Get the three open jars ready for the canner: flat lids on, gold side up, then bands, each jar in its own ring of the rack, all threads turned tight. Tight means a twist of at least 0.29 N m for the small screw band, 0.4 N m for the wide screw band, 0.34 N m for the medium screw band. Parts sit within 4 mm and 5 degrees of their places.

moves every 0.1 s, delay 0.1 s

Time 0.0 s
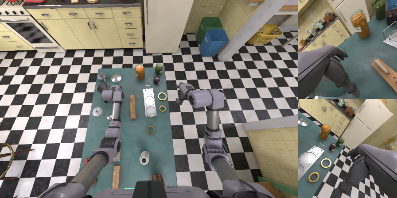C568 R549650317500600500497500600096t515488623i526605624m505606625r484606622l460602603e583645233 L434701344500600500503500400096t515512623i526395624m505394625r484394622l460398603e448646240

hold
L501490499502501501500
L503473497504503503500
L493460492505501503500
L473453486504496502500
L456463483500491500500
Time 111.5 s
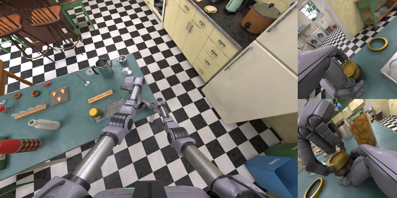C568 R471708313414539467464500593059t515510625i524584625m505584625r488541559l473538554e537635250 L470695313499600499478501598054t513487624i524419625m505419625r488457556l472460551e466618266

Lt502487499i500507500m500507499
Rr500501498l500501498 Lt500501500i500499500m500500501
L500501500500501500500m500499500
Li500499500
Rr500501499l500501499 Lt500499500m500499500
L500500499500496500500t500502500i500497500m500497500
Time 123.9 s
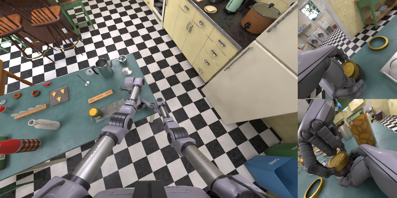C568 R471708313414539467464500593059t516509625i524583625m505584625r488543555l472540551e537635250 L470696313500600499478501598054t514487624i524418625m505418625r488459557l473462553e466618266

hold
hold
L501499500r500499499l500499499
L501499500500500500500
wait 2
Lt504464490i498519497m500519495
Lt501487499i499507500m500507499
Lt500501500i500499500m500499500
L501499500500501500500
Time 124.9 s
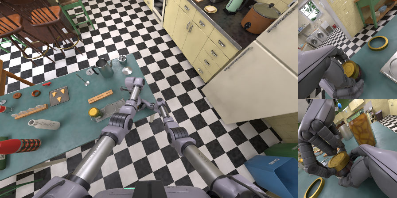C568 R471708313414539467464500593059t515509625i524583625m505584625r488543555l472540551e537635250 L470696313500600500478500598055t514487624i524418625m505418625r488457556l472460550e466618266

Li500499500m500499500
L500499500500497500500t500499500
L499500500500475500500t500501500i500497500m500497500
L499500500500452500500t500505500i501493500m500494500r500501503l500501503
L498501499500441500500t500509500i501491500m500492500r500502506l500501504
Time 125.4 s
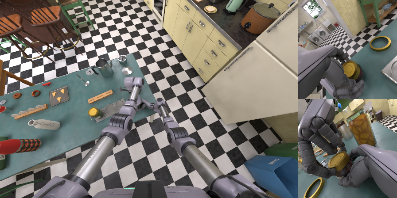C568 R471708313414539467464500593059t515509625i524583625m505584625r488543555l472540551e537635250 L471696313500600500465500594060t514490624i524415625m505416625r488457556l472460550e465621264

L498501499500437500500t500506500i500495500m500495500r500503506l500501505
L499501499500438499500t500501500i500500499m500499500r500501506l500501505
L499500499500437499500i500503500m500501500r500500504l500501504
L499500498500436499500t501498500i500503500m500502500r500500503l500501503
L500500498501441499500m500502500
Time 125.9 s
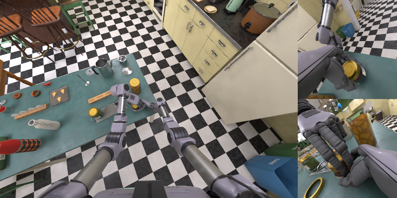C568 R471708313414539467464500593059t515509625i524583625m505584625r488543555l472540551e537635250 L470696313499600499401499513072t514496624i525409625m505409625r489460564l473462558e456639242

L500500499501461500500m500502500r500500501
Lt500499500i500501500
L499500502501497500500
hold
hold
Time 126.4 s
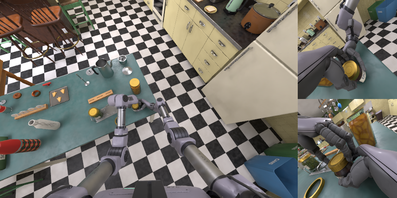C568 R471708313414539467464500593059t515509625i524583625m505584625r488543555l472540551e537635250 L470695313500600500409500458069t515495624i524412625m505411625r489460566l473462559e458645227

hold
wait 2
L499501500
hold
hold
Rt503548485i499476496
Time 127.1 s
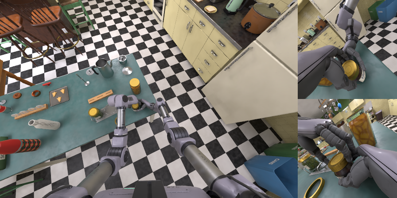C568 R471708313414539467464500593059t515509625i524583625m505584625r488543555l472540551e537635250 L470696313500600500409500458068t515495624i524412625m505412625r489460566l473462559e458645227

hold
Lt500496500i500504500m500503500
Lt500495500i499506500m500505500
L500500500499501500500t500495500i499506500m500505500
Lt500495500i500501500m500505500
Lt500495500m500501500
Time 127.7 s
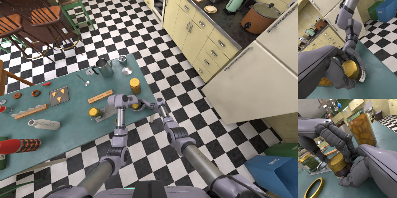C568 R471708313414539467464500593059t515510624i524584625m505584625r488543555l472540551e537635250 L470696313500600500409500459059t515490624i524416625m505416626r489460566l473462559e458645227

L500500499t500499500i500501500
L500500499500511500500t501483498i499511499m500509498r500500499l500500499
L501501500500529500500t502466493i498519498m500519496r500500497l500500497
L500500501500543500500t504454486i498525496m500524493
L500500501500549500500r500500497l500500498
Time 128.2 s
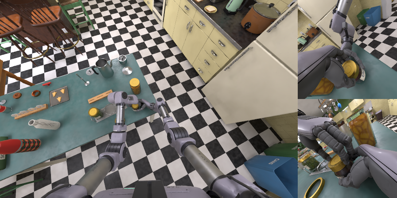C568 R471708313414539467464500593059t515510624i524584625m505584625r488543555l472540551e537635250 L470696313500600500401500484055t515487624i524417625m505418625r489460564l473462557e456644232

L500500500500550499500t505453484i498526495m500525493r500500497l500500498
L501500500500550499500l500500498
L501500500500546500500t505454484r500500497l500500498
L501500500499538500500
L500500499499532500500r500499497l500499498
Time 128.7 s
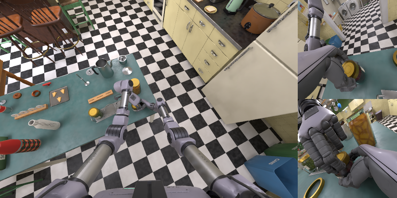C568 R471708313414539467464500593059t515510624i524584625m505584625r488543555l472540551e537635250 L470696313500600500423500564054t515487624i524418625m505418625r489460560l473462554e458632254

L500500499500530500500
R500500499500500500500 L500500499500500500500
Lt497453483m500522493r500499499l500499499
hold
hold
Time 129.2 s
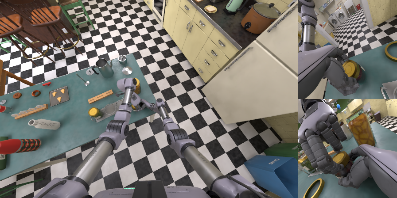C568 R470708313413539469466500594059t516509624i524583625m505584625r488543555l472540551e536636248 L470696313500600500434500575053t517487625i524418625m505420625r488458557l472461552e460627259

Lt500453484r500499499l500499499
R500500500500500500500
hold
L500500500
hold
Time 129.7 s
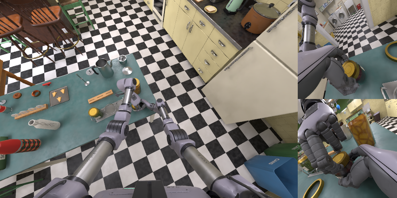C568 R471708314413539470467500594059t516509624i524583625m505584625r488543555l472540551e536636248 L470696314500600500433500575053t516487624i524418625m505419625r488457556l472460551e460627259

hold
R500500499t501528496i499486499m500487499
R500500499499498500500t500503500i500499500m500499500
Rt500499500i500501500m500501500
L500500500500502500500
Rt499500500i500501500 L500500500
R501499500m500501500
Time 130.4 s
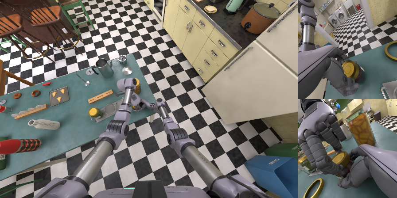C568 R470708313414539468466501594064t516507625i524585625m505586625r488543555l472540551e536636249 L470696313500600500434500575053t512486624i524418625m505418625r488457556l472460551e460627259

R507496502t500497499i500504500m500504500
R514493505t500493499i501507500m500508500r500498504l500499504 L500499501t507454484m500525492
R519491507t500492499i501510500m500510500r500497506l501498505 L500496500500498500500
R521489508t499492500i501511500m500510500r500498508l501498506 L500491500500493500500t509454484
R525484507500500502500t499493501i501510500m500510500l500499504 L499488498500483500500
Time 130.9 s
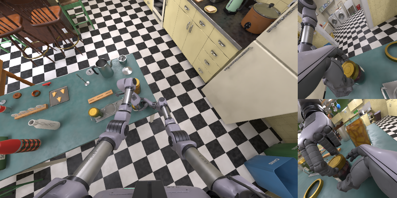C568 R477705316414539468465501594081t516499624i525595625m505596625r489540560l473538555e538638246 L470695313500600500433500574053t511486624i524418625m505418625r488457556l472460551e460627259

R530480507i500505500m500506500r500500504l500500503 L497486496500473500500
R535477506500501502500t500499500m500502500 L495480492500467500500
R536475505500503503500i500498500m500498500l500500501 L493473490500464500500t508453484m500524493
R537473505500504503500i500497500r500500501 L489467490500462500500
R536472504499504502500m500497500 L487463491500462500500
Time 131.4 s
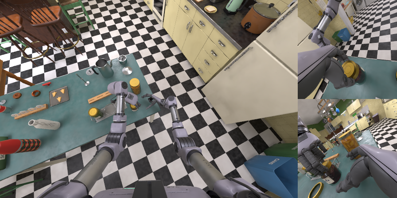C568 R494694319412536470468499595092t515494624i525601626m505602625r489540565l473538559e547643238 L468685310500600500404500530054t513487624i524418625m505418625r488457556l472460551e456638244

R535470504500505501500 L484460494500461500500
R535469503500506500500 L482459497500461499500
R534468502500507499500 L478461502500461499500
R533467502500508499500 L475463507500462500500
R533467501500509498500 L471469514500462500500
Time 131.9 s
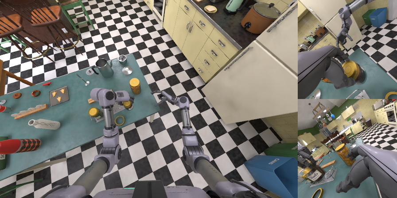C568 R512677321409537480478500598090t515494624i525599625m505599625r489540566l473538559e558647228 L458665308500600500408500461054t514487624i524418625m505418625r488457556l472460551e449645229

R533467500500509497500 L468477519500462500500
R532466500500509497500 L464491522499461500500
R531467501500509496500 L464507522500462501500t508453484
R530470500500509496500 L467530518500464501500
R527473500501508496500 L472548512500467501500
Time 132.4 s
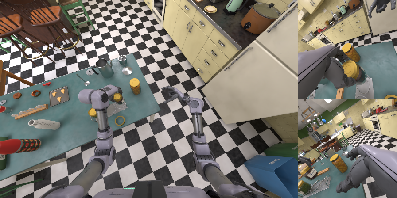C568 R529660321410543495495501600090t515494624i525599625m505599625r489540566l473538559e570647218 L441660318501600500454500411054t515487624i524418625m505419625r488457556l472460551e442646227

R522479500500506497500 L481554506500475501500
R518482501500505499500 L490548503500483501500
R513487501500503499500 L497536501500490501500
R509493500 L500522500501495501500
R504497501501501500500 L500511500501498501500t504453483
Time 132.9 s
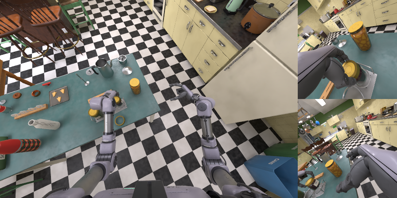C568 R539651322412547503504501600090t515494624i525599625m505599625r489540566l473538559e581645215 L434683321501600499487500401054t517487625i524418625m505419625r488457556l472460551e443648220

R501499501
hold
hold
L500505500499500501500
L500510499
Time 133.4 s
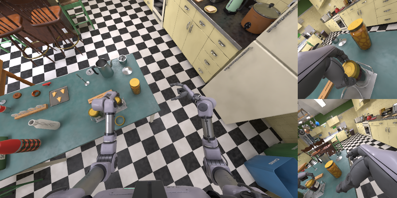C568 R540650322412547504505500600090t515494624i525599625m505599625r489540566l473538559e582645214 L434685321500600500488500401053t517487624i524418625m505419625r488457556l472460551e445648219

L500511499500500501500t503453484
L500509499
L500504500
hold
L500499501
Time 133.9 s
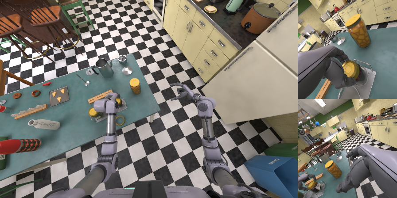C568 R540650322412547504505500600090t515494624i525599625m505599625r489540566l473538559e582645214 L434690320499600500488499401053t515487624i524418625m505419625r488457556l472460551e445648218

hold
L500500501
L500506501
L500512501
L499512500
L499508500
